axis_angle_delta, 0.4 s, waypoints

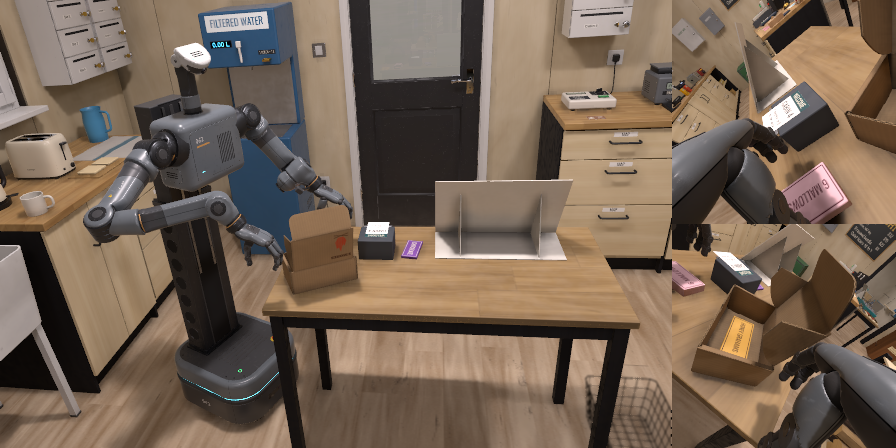R 509 -243 935, -3 -2 -100, 88 47 -3, 68, tips 17 4 124, 27 89 125, 6 89 125, -16 89 121. L 510 141 900, 0 0 -100, -88 -48 0, 79, tips 17 1 123, 28 -94 125, 6 -95 125, -17 -95 121. Base. Camera 1503 -1241 1725, -52 73 -44, 83 54 -8

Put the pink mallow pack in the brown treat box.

right position: 2.6 -1.8 1.0; rotation: 0.50 0.12 0.86 12.0; gripper: 6.9; thumb: 0.0 0.0 0.0; index: 0.0 0.0 0.0; middle: 0.0 0.0 0.0; ring: 0.0 0.0 0.0
left position: 0.0 0.0 0.0; rotation: -0.60 0.45 0.65 0.2; gripper: 7.9; thumb: 0.0 0.0 0.0; index: 0.0 0.0 0.0; middle: 0.0 0.0 0.0; ring: 0.0 0.0 0.0
base: 0.0 0.0 0.0
